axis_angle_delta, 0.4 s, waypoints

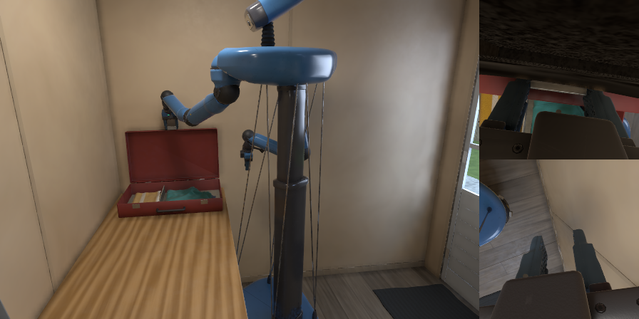R 343 -169 211, 27 -21 -94, 74 -58 35, 31. L 789 76 445, 34 -27 -90, -62 -78 0, 60. Base. Camera -983 1154 785, 70 -66 -27, -69 -72 -2

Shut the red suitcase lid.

right position: 0.1 0.0 0.0
left position: -1.2 1.1 0.2; rotation: 0.52 -0.28 -0.80 0.5; gripper: 5.0
base: 0.0 0.0 0.0
